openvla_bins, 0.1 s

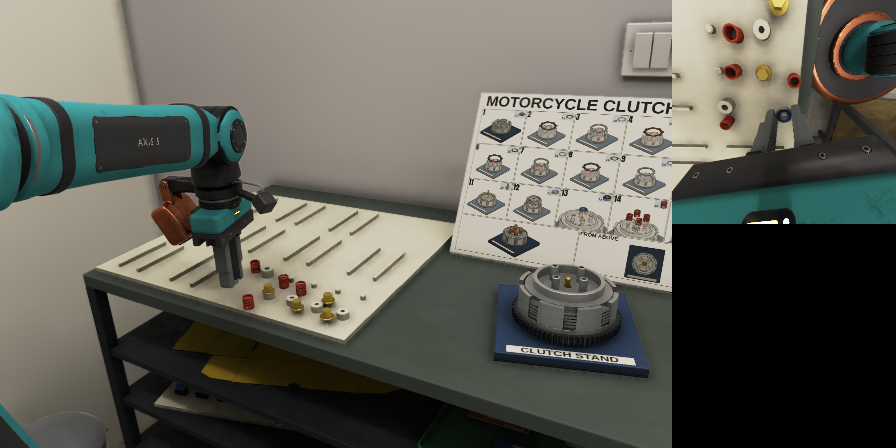R -165 81 910, 6 93 37, -29 37 -88, 21. Camera 1312, -6 -93 -37

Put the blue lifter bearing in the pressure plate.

141 119 121 128 128 128 0
